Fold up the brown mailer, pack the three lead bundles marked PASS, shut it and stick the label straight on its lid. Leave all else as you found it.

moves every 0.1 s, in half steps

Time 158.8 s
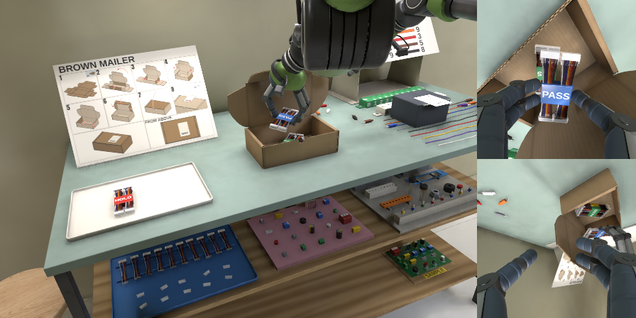C528 R576557489432572516476499403051t500465645i512534647m488532646e635514380 L529582465496597523412486545040t500528645i512471646m488471646e534513359

L528586519478500491500
L510580509474500490500
L501558503478500491500
L500532500
hold
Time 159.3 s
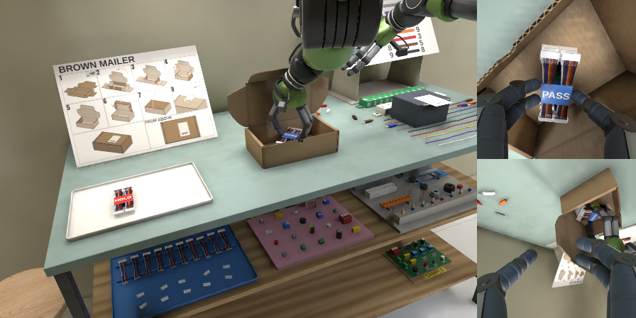C528 R576557489432572516476499403051t500465645i512534647m488532646e635514380 L532595467501600508411497546040t500528645i512471646m488471646e536509373

L499502497498500499500
hold
hold
hold
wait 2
L499500497
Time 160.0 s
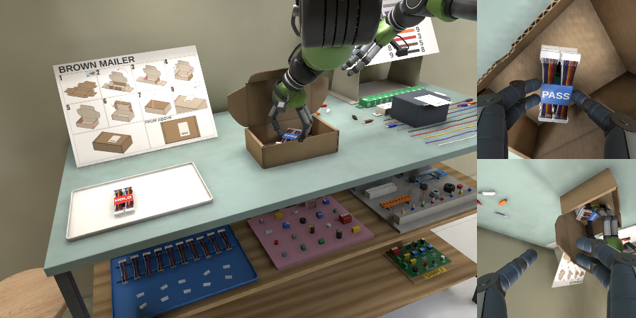C528 R576557489432572516476499403051t500465645i512534647m488532646e635514380 L532595467501600508411498546040t500528645i512471646m488471646e536508374

hold
hold
hold
R475516494506498502500 Lt500490498i500510498m500510498
R455532490510498503500 L499496497t500497499i500503499m500503499
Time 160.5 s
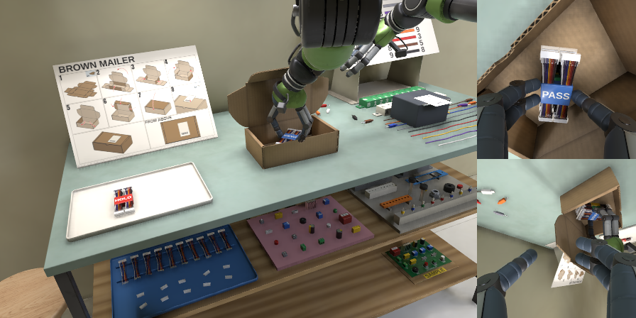C528 R574558489432571517477500403051t500465645i512534647m488532646e635514380 L531596467501600508411498546040t500528645i512471646m488471646e536508374

R455532488 L499484496506500502500t500501500i500499500m500499500
R473518492506498502500 L498468493513500504500t500502500i500498500m500498500
L497438491523500507500t500502500i500497500m500497500
L490414484529500509500t500502500
L468414475
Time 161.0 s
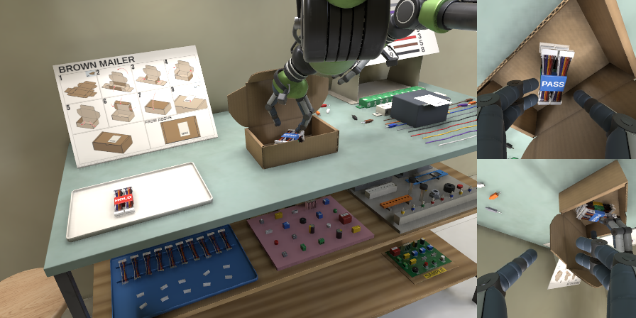C528 R570561488431570518478503403051t500465645i512534647m488532646e635514380 L530585465497598520412488545046t500532645i512468646m488468646e535511365

L442430465506500502500t500502500
R501498498 L418450460492500498500i500499500m500499500
L406464458486502491500
L403470461491514474500
L406468465503526457500
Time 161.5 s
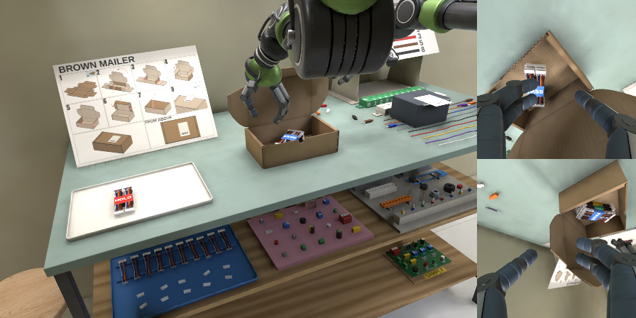C528 R570561488431570518478503403051t500465645i512534647m488532646e635514380 L513576458507598516413498549049t500533645i512467646m488467646e531513355

L409464470521534446500
L413460475538536447500t500501500
L416456488550530455500
L416452507555520465500
L419450531555508477500
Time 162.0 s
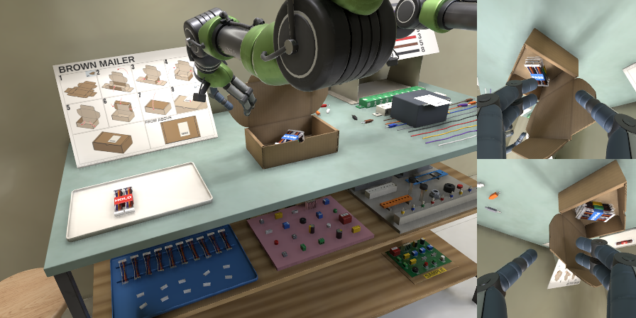C528 R570561488431570518478503403051t500465645i512534647m488532646e635514380 L498568455542584533427510567049t500534645i512467646m488467646e528514349

L422452549554498488500
L445464543540494494500
L469480524
hold
hold
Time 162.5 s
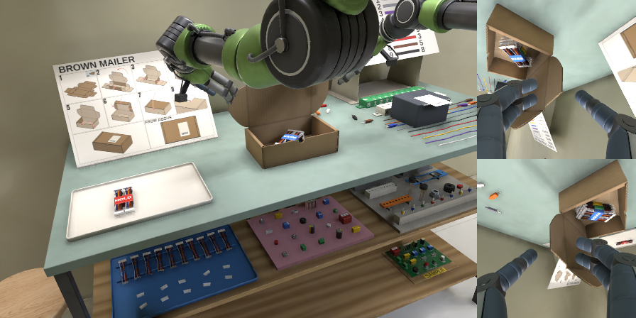C528 R570561488431570518478503403051t500465645i512534647m488532646e635514380 L487561463546571553426497567050t500534645i512467646m488467646e525513351

hold
hold
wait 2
L504498499
L504498499502500501500
hold
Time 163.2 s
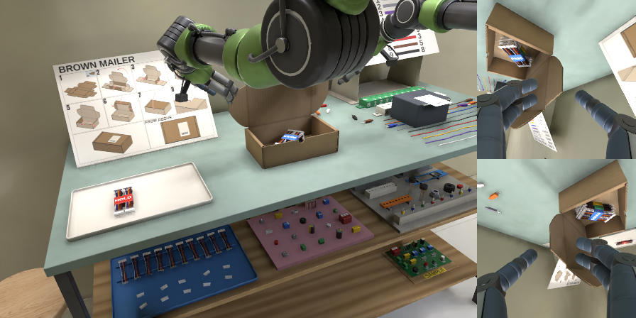C528 R570561488431570518478503403051t500465645i512534647m488532646e635514380 L487561463546571554426497567050t500534645i512467646m488467646e525513351

hold
hold
R485514502t500505500i500495500m500495500 L511514512t500496500i500504500m500505500
R470530508 L520530523498502499500
R461540511t500505500i500495500 L528540532i500504500
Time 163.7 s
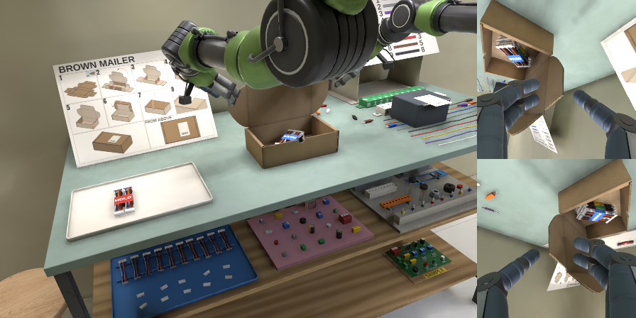C528 R567564489431570518478503403043t500469645i512530647m488529646e634514382 L489564465546571554426497568043t500531645i512470646m488471646e525513352

R461540511t500505500i500495500m500496500 L527540534497502501500t500496500i500504500m500505500
R466536508t500505500i500495500m500496500 L525536529i500504500
R471528506t500505500i500495500m500496500 L521528521t500496500i500504500m500504500
Rt500505500i500495500m500496500 L515518511t500496500i500504500m500504500
R492506500t500505500i500495500m500496500 Li500504500m500504500
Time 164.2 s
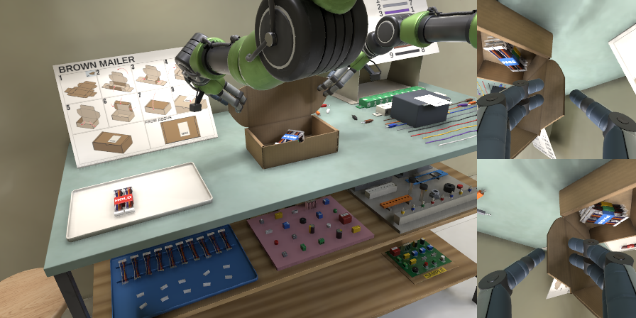C528 R560571491431570518478503403030t500477645i512523647m488523646e632514387 L494571470546571552427497568032t500526645i512476646m488477646e523513356

Rt500505500i500495500m500496500 Lt500496500i500504500m500504500
Rt500505500i500495500m500496500 Li500504500m500504500
Rt500505500i500495500m500496500 Lt500497500i500504500m500504500
Rt500505500i500495500m500496500 Lt500497500i500504500m500504500
Rt500505500i500494500m500496500 Lt500497500i500504500m500504500
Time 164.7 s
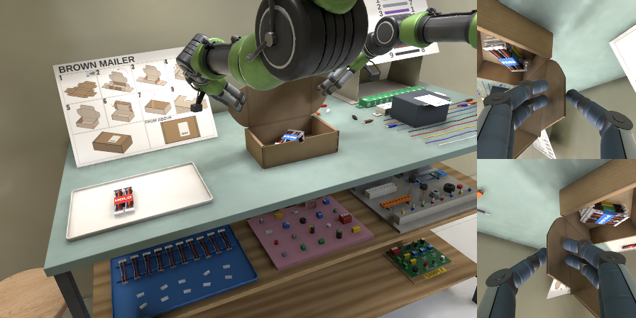C528 R560571491431570518478503403016t500484645i512516647m488518646e632514387 L494571471546571553427497568022t500521645i512482646m488482646e523513356

Rt500505500i500494500m500496500 Lt500497500i500504500m500504500
Rt500505500i500494500m500496500 Lt500497500i500504500m500504500
Rt500505500i500494499m500496500 Lt500497500i500504500m500504500
Rt500505500i500494499m500496500 Lt500497500i500504500m500504500
Rt500501500i500495500m500499500 L501498498t500497500i500504500m500505500
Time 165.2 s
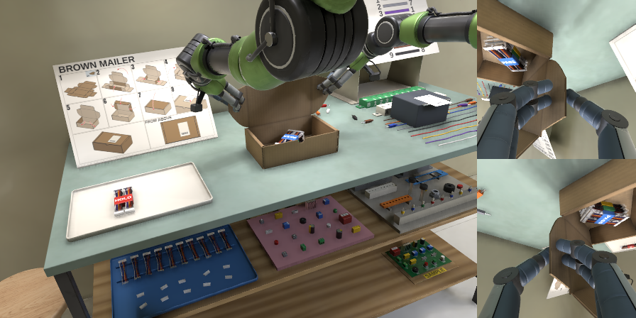C528 R560571491431570518478503403004t500490646i512508646m488514647e632514387 L494571471546571553427497568013t500517645i512487646m488487646e523513356

Rt500502499i500499500m500498500 Lt500497501i500504500m500505500
Rt500506497i500497498m500495498 Lt500497501i500504500m500501500
Rt500510495i500495497m500492497 Lt500501500i500504500
Rt500510495i500494497 Lt500502500i500504501m500499500
Ri500493497m500492497 L499498497i500504501
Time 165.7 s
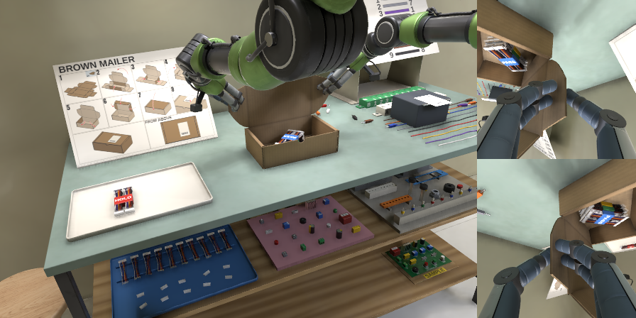C528 R560571491431570518478503403000t500492644i512507646m488512646e632514387 L494571471546571553427497568009t500516646i512493647m488488647e523513356

Lt500497499i500501499m500503499
Lt500492498i500503498m500506498
Lt500488496i500505497m500509497
Li500505497m500509496
Lt500492497i500505498m500511496
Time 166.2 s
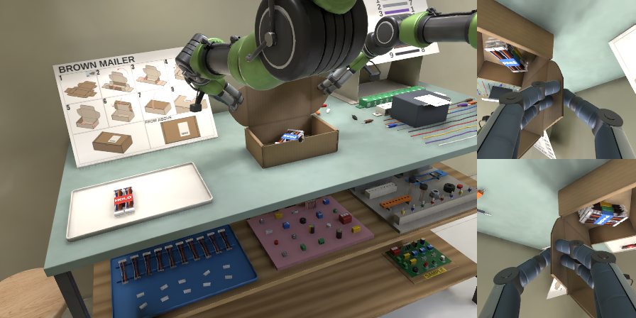C528 R560571491431570518478503403000t500492644i512507646m488512646e632514387 L494571470546571552427497568001t500511644i512496645m488490647e523513356

hold
R502500492500506500500 L504498493502494501500
R502500482500518500500 L511500485503482499500t500492497
R501502471502526501500 L516500476504470499500
R501500465503532503500 L520500471504464499500
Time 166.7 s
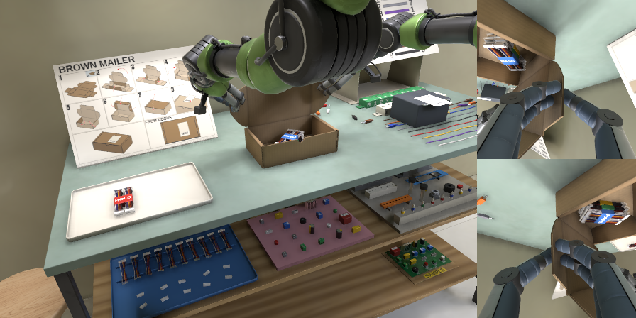C528 R560571489433570523470503405000t500492644i512507646m488511646e633514384 L494571469542571557422497562000t500511644i512497645m488490647e526513352

R498500466501534503500 L523500472504464499500
R494500471499534504500 L526500477501466496500
R489498476496532505500 L528500484500466492500
R484498478492532506500 L530498492497468489500
R479496479487532507500t500508497i500492497m500497499 L530496497493468487500
